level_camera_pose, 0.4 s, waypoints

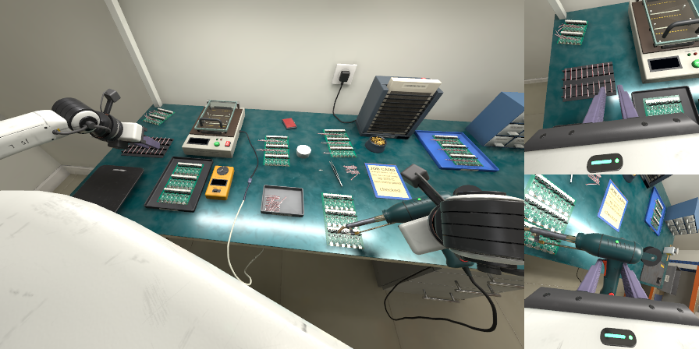R 367 379 176, 54 76 36, 79 -60 8, 44. L -397 449 517, 5 82 57, 100 0 -8, 28. Base. Head 27 50. Camera 521, 0 76 64, 100 0 0
R592595294554576536579440508044 L401612379505582557600500492028 B500500500 E500500

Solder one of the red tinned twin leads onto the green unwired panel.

R592594294554576536579440508039 L401612379505582557600500492016 E499500
